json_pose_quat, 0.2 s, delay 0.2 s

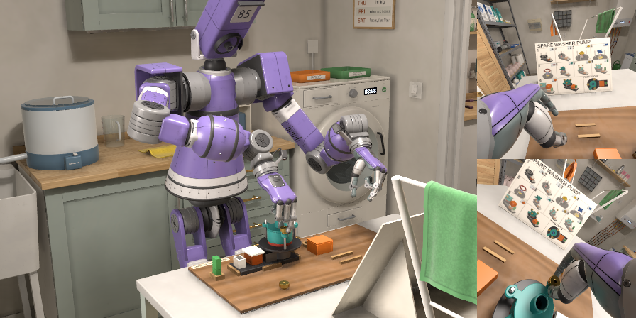R 480 -67 125, 0 1 -100, 100 -3 0, 10, tips 16 30 124, 15 65 126, 7 44 62, -10 42 56. L 484 193 163, 11 -46 -88, -97 -25 1, 23, tips 15 -20 125, 15 -73 126, 7 -43 74, -10 -40 66. Base. Camera 1665 -889 665, -84 49 -24, 51 86 -3
{"right": {"position": [0.480, -0.067, 0.125], "rotation": [0.003, -0.718, -0.696, -0.001], "gripper": 0.010, "thumb": [0.016, 0.030, 0.124], "index": [0.015, 0.065, 0.126], "middle": [0.007, 0.044, 0.062], "ring": [-0.010, 0.042, 0.056]}, "left": {"position": [0.484, 0.193, 0.163], "rotation": [0.151, 0.767, -0.594, 0.190], "gripper": 0.023, "thumb": [0.015, -0.020, 0.125], "index": [0.015, -0.073, 0.126], "middle": [0.007, -0.043, 0.074], "ring": [-0.010, -0.040, 0.066]}, "base": [0.000, 0.000, 0.000]}

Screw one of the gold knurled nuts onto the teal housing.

{"right": {"position": [0.480, -0.066, 0.125], "rotation": [0.001, -0.945, -0.328, -0.001], "gripper": 0.000, "thumb": [0.017, 0.040, 0.121], "index": [0.017, 0.053, 0.122], "middle": [0.007, 0.045, 0.062]}, "left": {"rotation": [0.150, 0.767, -0.594, 0.191], "index": [0.015, -0.073, 0.125], "ring": [-0.010, -0.040, 0.065]}}
